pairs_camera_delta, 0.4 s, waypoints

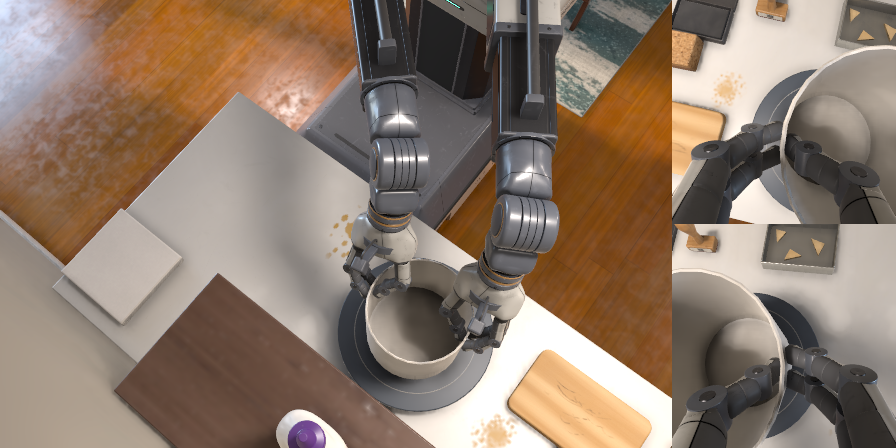R 57 95 1052, -9 70 71, -88 -39 27, 0, tips 0 -7 144, 12 7 146, -12 6 145. L 188 161 1019, -15 66 74, -88 -43 21, 0, tips 0 6 144, 12 -6 146, -12 -7 145. Camera 1177, -5 -35 -94

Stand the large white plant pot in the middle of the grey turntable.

R: position x=-1 y=+0 z=+4 rotation rx=-0.1 ry=+0.1 rz=+0.0 thumb thumb_x=+0 thumb_y=+23 thumb_z=-15 index index_x=+0 index_y=-18 index_z=-10 middle middle_x=+0 middle_y=-17 middle_z=-9 | L: position x=+0 y=+1 z=+4 rotation rx=-0.1 ry=+0.0 rz=+0.0 thumb thumb_x=+0 thumb_y=-23 thumb_z=-14 index index_x=+0 index_y=+19 index_z=-11 middle middle_x=+0 middle_y=+18 middle_z=-10
